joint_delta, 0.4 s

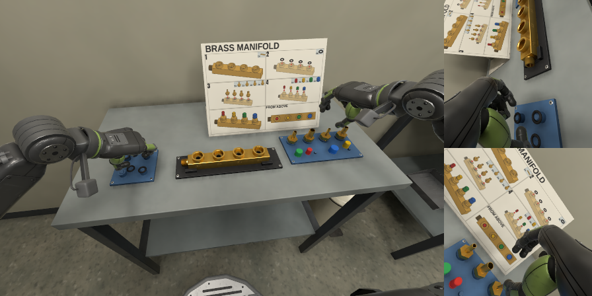R joints 21 75 -2 121 62 -65 15, 479 -373 1025, 32 -11 -94, 92 28 28, 44, tips 15 17 124, 24 76 125, 6 77 125, -10 41 66, -21 39 60. L joints 44 54 -36 126 64 -76 -13, 451 187 941, 30 15 -94, -48 88 -1, 21, tips 17 -22 106, 17 -72 108, 6 -44 74, -10 -40 66, -22 -39 60. Torso joints 378. Base. Head -7 47. Camera 100 -11 1346, 67 -8 -74, -12 -99 0

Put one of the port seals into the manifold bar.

R499501501501500500501501t500500500i500500500m500500500r500499500l501500500 L498498491501488498493501t500500500i500499500m500500500r500500499l500500500 B500500500 E500500
